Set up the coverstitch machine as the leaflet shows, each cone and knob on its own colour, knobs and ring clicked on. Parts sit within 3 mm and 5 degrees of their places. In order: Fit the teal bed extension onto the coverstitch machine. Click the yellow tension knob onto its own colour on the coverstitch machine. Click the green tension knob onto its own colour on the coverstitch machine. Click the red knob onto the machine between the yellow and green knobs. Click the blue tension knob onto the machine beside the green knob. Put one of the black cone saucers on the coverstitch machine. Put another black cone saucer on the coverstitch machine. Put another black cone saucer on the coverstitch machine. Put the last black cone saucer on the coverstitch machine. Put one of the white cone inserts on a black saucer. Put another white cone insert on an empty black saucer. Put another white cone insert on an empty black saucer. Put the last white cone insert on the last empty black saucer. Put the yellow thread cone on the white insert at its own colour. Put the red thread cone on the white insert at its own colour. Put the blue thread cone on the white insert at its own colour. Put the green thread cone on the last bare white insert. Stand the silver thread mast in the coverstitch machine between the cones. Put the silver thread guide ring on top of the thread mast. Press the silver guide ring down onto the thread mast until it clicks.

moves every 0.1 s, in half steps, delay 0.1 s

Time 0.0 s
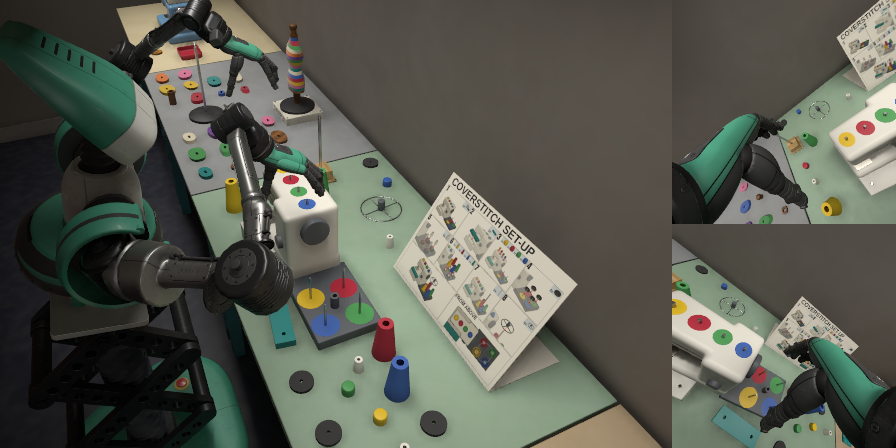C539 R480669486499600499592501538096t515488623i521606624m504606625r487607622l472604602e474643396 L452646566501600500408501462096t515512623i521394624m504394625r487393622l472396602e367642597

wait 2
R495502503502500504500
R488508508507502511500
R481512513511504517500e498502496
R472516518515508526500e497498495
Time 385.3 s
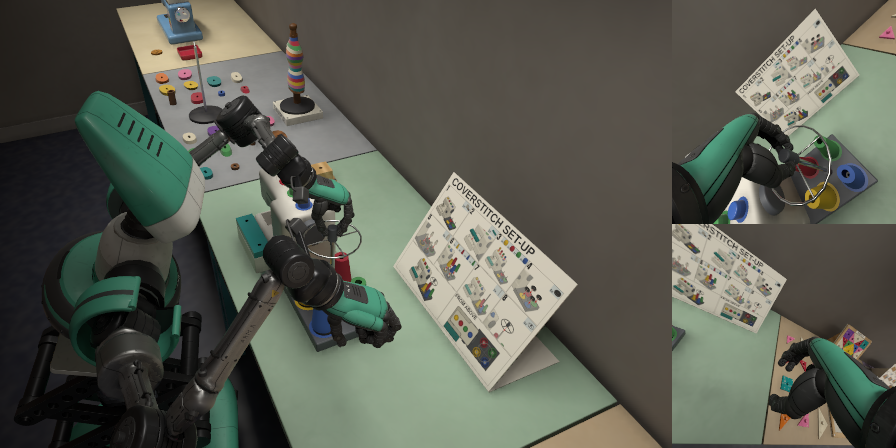C539 R514670389500600500599500516045t515517624i524577626m506577625r490541566l479540559e440679349 L502682470500600500404500470013t515469624i524441625m506440625r490458556l478458551e448656541

L500512500t500501500i500499500m500499500
Lt500501500i500498500m500498500
Lt500501500i500497500m500497500
Lt500502500i500497500m500497500
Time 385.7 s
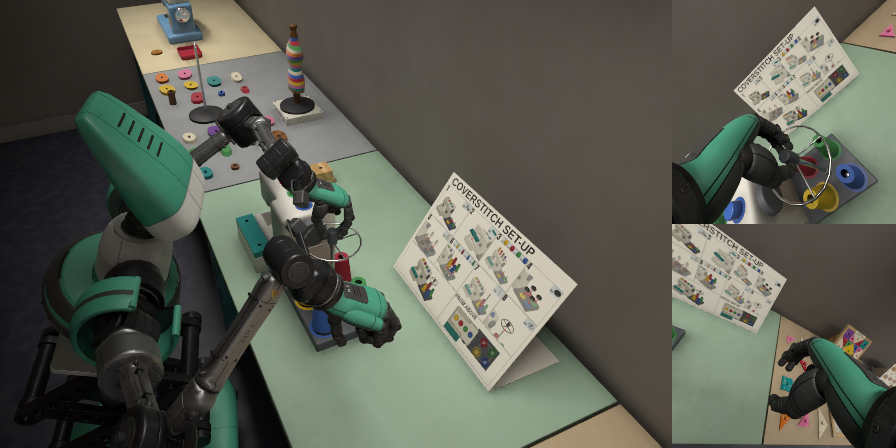C539 R514670389500600500599500516045t515517624i524577626m506577625r490541566l479540559e440679349 L502684470500600500404500470018t515472624i524439626m506439626r490458556l478458551e449656541

L500494500t500506500i500492500m500491500r500500503l500501503
L500486500t500505500m500493500r500501504
L497474500t500502500r500502508l501502506
L502466501l501501503e490484494
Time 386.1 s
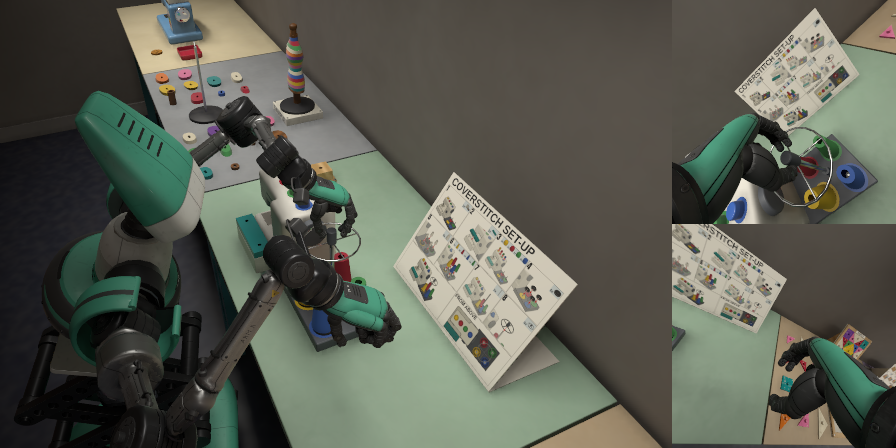C539 R514670389500600500599500516045t515517624i524577626m506577625r490541566l479540559e440679349 L502682470500600500404500470030t515476625i524431626m506431626r490459559l478459554e448656541

L519472505l500500503
L536486510r500500502l500500502
L532498509r500500502
hold
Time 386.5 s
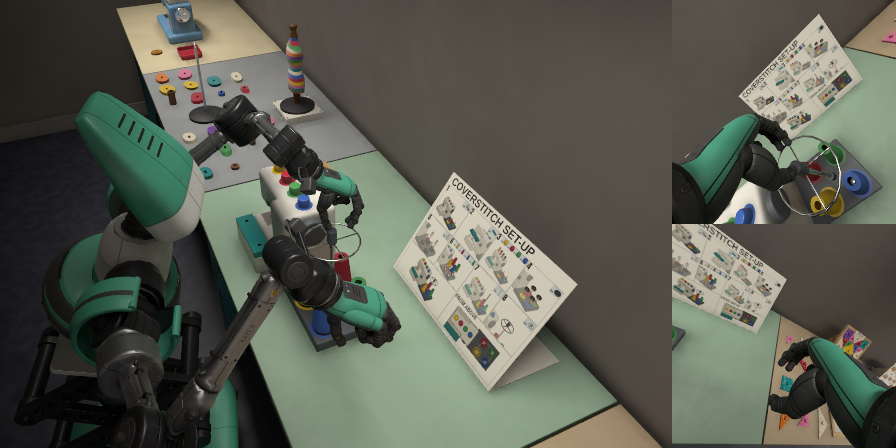C539 R514670389500600500599500516045t515517624i524577626m506577625r490541566l479540559e440679349 L506678471500600500404500470030t515476624i524430626m506430626r490460564l478460557e448654539

Ll501500501
hold
hold
L499502502l500501501
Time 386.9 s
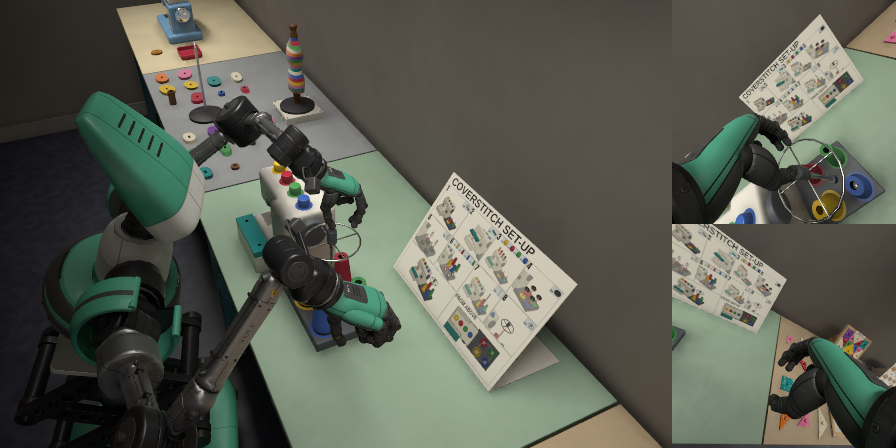C539 R514670389500600500599500516045t515517624i524577626m506577625r490541566l479540559e440679349 L508678472500600500404500470030t515476625i524430626m506430626r490460566l479460559e448655539

L499504502
L499506502
L500508500
L500512500
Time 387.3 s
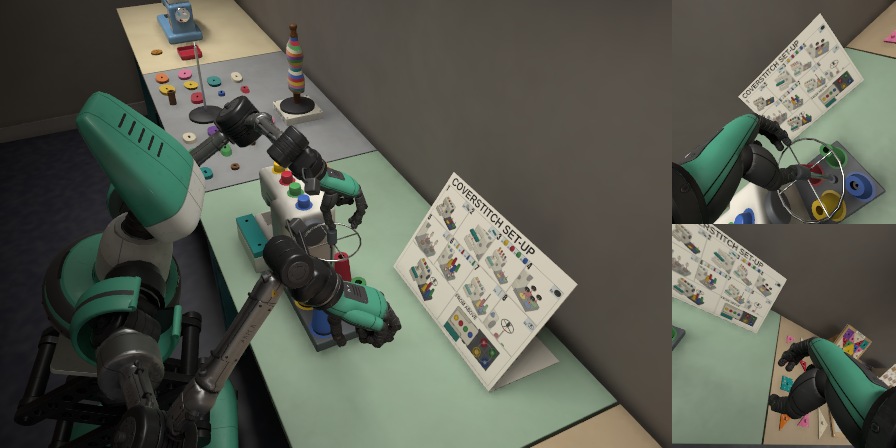C539 R514670389500600500599500516045t515517624i524577626m506577625r490541566l479540559e440679349 L508679472500600500404500470030t515476624i524430626m506430626r490460566l478461560e448655539

L500518500500502500500
L502526501
L504534501
L506542500t499504501
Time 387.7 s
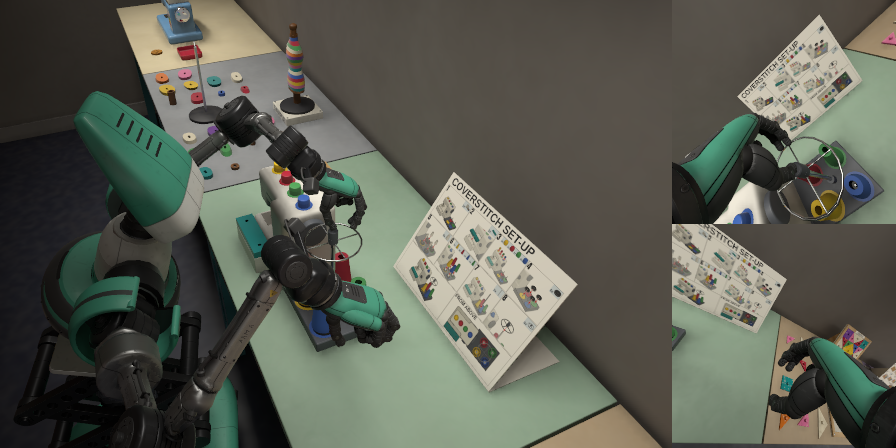C539 R514670389500600500599500516045t515517624i524577626m506577625r490541566l479540559e440679349 L507679472500600499404500471026t516472623i524430626m506430626r490460566l478461560e448656540

L507548501t498506502
L507550501t498508502
L509548502t497511503
L508536499t496513504
